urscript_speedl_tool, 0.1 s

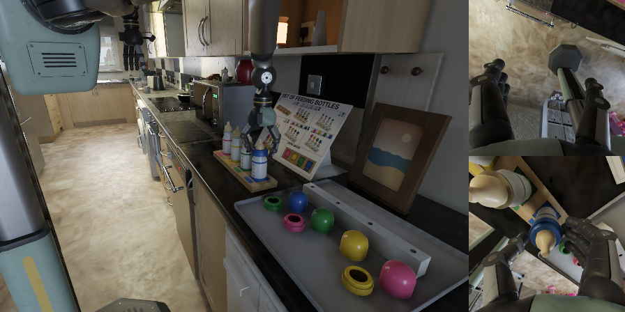R 87 283 777, -1 100 0, 97 1 -24, 61, tips 0 -40 144, 23 38 147, 0 38 147, -23 38 147. L -411 32 1103, 0 100 1, 63 1 -77, 126, tips 0 76 145, 23 -74 147, 0 -74 147, -23 -74 147. Base. Camera 1331, 0 37 93, 100 0 0

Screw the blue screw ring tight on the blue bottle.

speedl(in_tool([0.000, 0.000, 0.000, 0.00, 0.00, 0.00]), a=5) # right
rq_move(134) # right
set_thumb([0.000, 0.000, 0.000]) # right
set_index([0.000, 0.000, 0.000]) # right
set_middle([0.000, 0.000, 0.000]) # right
set_ring([0.000, 0.000, 0.000]) # right
speedl(in_tool([0.000, 0.000, 0.000, 0.00, 0.00, 0.00]), a=5) # left
rq_move(0) # left
set_thumb([0.000, 0.000, 0.000]) # left
set_index([0.000, 0.000, 0.000]) # left
set_middle([0.000, 0.000, 0.000]) # left
set_ring([0.000, 0.000, 0.000]) # left
set_base([0.000, 0.000, 0.00])
